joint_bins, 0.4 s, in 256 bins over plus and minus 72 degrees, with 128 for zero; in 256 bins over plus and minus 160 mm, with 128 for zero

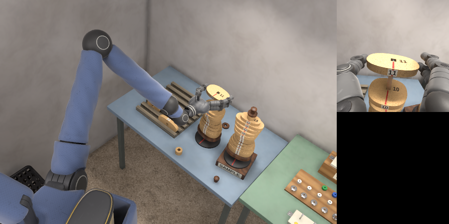R joints -12 130 -128 120 4 -67 -59, -380 -978 372, -49 -87 -1, -87 49 9, 133, tips 0 -76 177, 15 83 178, -15 77 178. Torso joints 501. Base. Camera -445 397 1645, 15 -67 -73, -96 -29 7

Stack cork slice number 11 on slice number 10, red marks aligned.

144 126 130 127 108 121 133 198 128 128 128 128 128 128 128 128 128 128 128 128 128
